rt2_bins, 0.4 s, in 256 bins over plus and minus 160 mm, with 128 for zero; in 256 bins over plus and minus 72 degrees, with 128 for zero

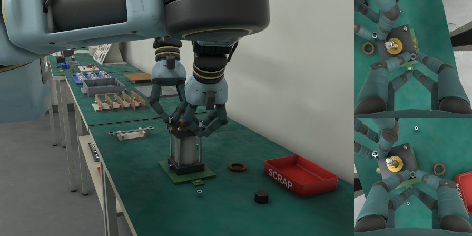R 429 -72 122, 12 41 -91, 96 -28 0, 6, tips 18 -11 131, 19 11 130, -19 6 129, -19 -6 129. L 388 17 123, -10 -36 -93, -96 28 0, 6, tips 18 11 130, 19 -11 130, -19 -6 129, -19 6 129. Base. Camera 120 -714 359, 35 89 -29, 93 -36 -1

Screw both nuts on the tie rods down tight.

0 129 128 128 128 128 128 221 128 122 129 128 134 129 128 134 129 128 121 130 128 128 128 128 128 128 221 128 133 128 128 122 129 128 122 129 128 135 129 128 128 128
